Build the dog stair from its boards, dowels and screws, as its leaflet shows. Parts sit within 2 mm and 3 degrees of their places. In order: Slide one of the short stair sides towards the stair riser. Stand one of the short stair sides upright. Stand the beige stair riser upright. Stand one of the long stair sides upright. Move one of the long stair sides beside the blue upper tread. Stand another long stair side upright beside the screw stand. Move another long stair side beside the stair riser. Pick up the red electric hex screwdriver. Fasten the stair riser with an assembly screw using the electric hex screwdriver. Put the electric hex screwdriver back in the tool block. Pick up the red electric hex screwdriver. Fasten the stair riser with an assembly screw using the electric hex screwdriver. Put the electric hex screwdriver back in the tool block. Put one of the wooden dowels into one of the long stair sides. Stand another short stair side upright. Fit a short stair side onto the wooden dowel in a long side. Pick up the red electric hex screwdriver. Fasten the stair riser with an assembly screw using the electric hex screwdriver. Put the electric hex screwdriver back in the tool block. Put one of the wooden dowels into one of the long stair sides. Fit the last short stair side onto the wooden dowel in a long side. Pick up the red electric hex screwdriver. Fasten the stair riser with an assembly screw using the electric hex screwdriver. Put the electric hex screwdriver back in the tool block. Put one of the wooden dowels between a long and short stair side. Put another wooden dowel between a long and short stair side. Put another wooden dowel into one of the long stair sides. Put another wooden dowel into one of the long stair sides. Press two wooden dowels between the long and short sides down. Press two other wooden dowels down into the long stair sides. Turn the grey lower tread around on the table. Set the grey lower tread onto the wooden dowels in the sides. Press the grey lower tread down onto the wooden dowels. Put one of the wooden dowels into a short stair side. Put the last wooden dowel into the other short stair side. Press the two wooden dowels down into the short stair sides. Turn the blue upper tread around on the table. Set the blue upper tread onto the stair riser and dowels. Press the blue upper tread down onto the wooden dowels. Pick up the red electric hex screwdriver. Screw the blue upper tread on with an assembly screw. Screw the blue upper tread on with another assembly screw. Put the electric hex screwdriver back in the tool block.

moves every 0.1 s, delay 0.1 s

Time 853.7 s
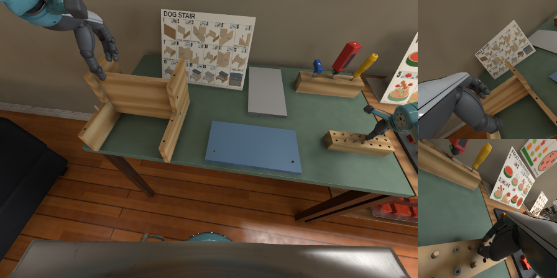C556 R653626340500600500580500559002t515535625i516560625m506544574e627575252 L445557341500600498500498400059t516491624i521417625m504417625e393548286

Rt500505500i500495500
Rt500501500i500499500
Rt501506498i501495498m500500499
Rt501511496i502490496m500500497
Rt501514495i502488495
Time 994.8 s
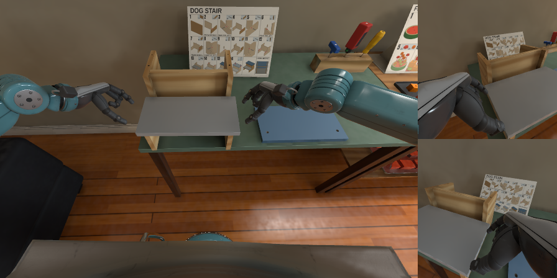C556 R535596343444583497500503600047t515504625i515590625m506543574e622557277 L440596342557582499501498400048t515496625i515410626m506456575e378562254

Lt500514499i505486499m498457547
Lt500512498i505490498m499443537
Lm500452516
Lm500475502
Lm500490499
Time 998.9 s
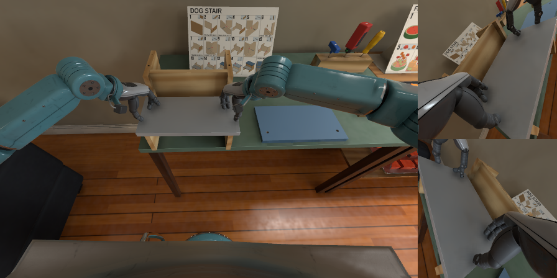C556 R523605350500600500451500587044t515516625i521577626m505573626e601552296 L452605349500600500454500411053t515482624i521398625m504430625e392568275

R500502500t500505500i500494500m500494500 L500503500t500498500m500505500
R500505500t500505500i500494500m500494500 L500505500t500498500m500505500
R500506500t500505500i500494500m500494500 L500506500t500498500m500505500
R500507499t500505500i500494500m500494500 L500507500t500498500m500505500
R500509500t500506500i500493500m499494500 L500509500t500497500m500505500
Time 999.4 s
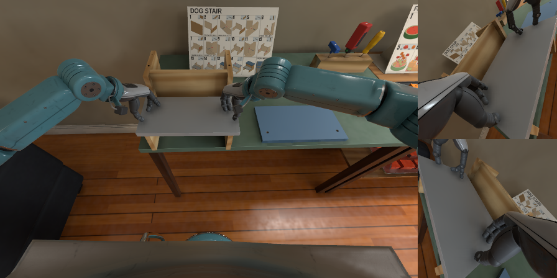C556 R523606350500600500451499587031t515521625i521569626m505564626e601553296 L452606349500600500454500411047t515480624i521398625m504437625e392569275

R500511500t500507500i500493500m499494500 L500510500m500505500
Rt501508499i500493499m500494499 Lm500505500
Rt501509499i500492499m500494499 L500509501m500505500
R501510501t501509499i500493499m500494499 L500509501t501502500m500504500
Rt501509499i500495500m500495500 Lm500504500
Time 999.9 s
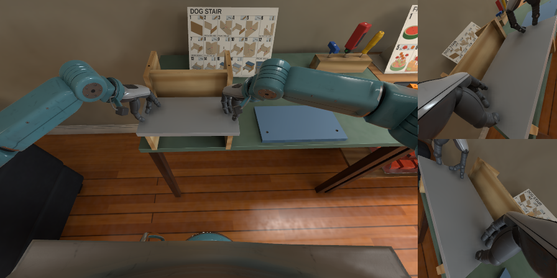C556 R523607350500600500451500587019t514523625i521559625m504555625e601553297 L452607349500600500454500411043t514479624i521398625m505445625e392569275

Rt501509499i500496500 Lt501492499i500504501m500501499
Rt501510499i500496500 Lt503473493i500517503m500506496
R500512502t501510499i500496500 L500512500t505457483i499530503m500511493
R500515503t501511499 L500514501t506457480i499531501m501513493
R501517502t501512499 L498517499t503476487i500528498m501510495
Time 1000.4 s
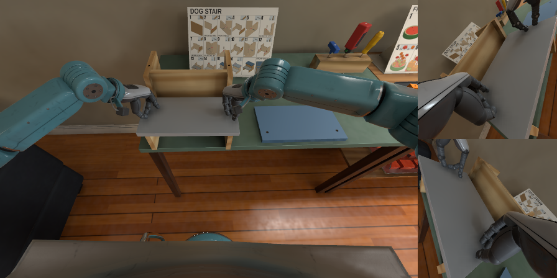C556 R523607350500600499451500587012t514524626i521552626m504550625e600554297 L452607350501600502454502411000t518449615i520413629m504455620e392570275

R501519502t501514499 L497520497t501493498i500522496m501506499
R499501503500500500500t501514499 L499501502499500500500t499501503i500520494
Rt501516498 L499501502t500500503i500522494
Rt501514498 Lt501488496i501521490m500501499
Rt501505499i500498500 Li500515493
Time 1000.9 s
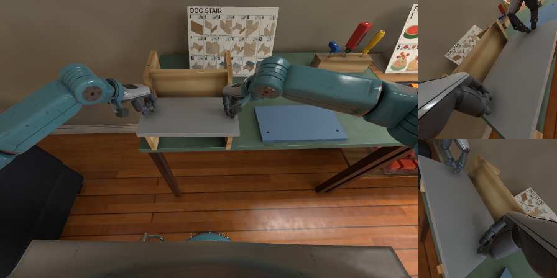C556 R523607350500600498451502587000t515536625i521551625m504550625e600553296 L453607350503600504454505411000t519437610i520434625m505463618e392570273

Rt501505498i500497499m500499499 Lt501488494
Rt502517493i499488495m500495497 Lt500494497i499515495m500499501
R500491500t504529486i498481490m501491495 L500491500t496529514i501493502m499486508
R500479499t503520491i498487493m501494497 L500479499t496526514i501502502
R500472500t502510496i499493497m500498499 L500472500t496524512i501503501
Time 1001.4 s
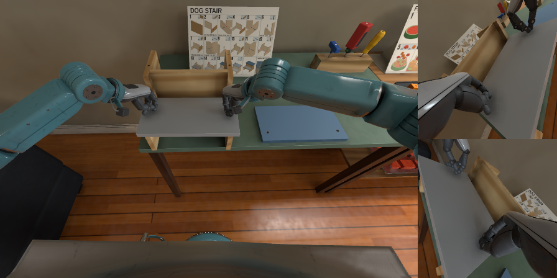C556 R523605350500600499451500587000t514544623i521549625m504548624e601552296 L453605350502600503454503411000t518442616i520428626m505457622e392568275

R500472500t501501499i500498499m499501500 L500472500i500508500
R500481501t500499500i499500500m499501501 L500481500i500509499
R500492500t500499500m500501501 Li500508500
Li500507500
Lt499500501i500507500
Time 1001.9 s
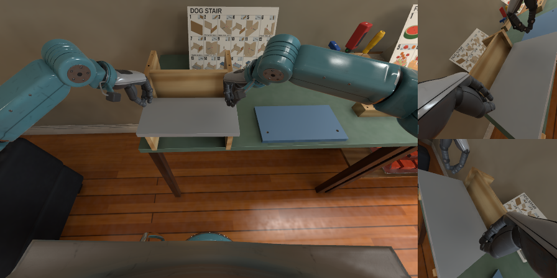C556 R523595350500600500451500587000t514542623i522551625m504549625e601548297 L453596350502600503454503411000t516457623i521438626m504450625e392566277

Li500508499
R500504500 L500503500t499500500i500508499
R501512501m500499500 L499511500499500501500t500488495i499510496m500504498
R501519502 L498518499498500502500i499509496
R501521502e499506499 L499521499t500496499i500503499m500501500
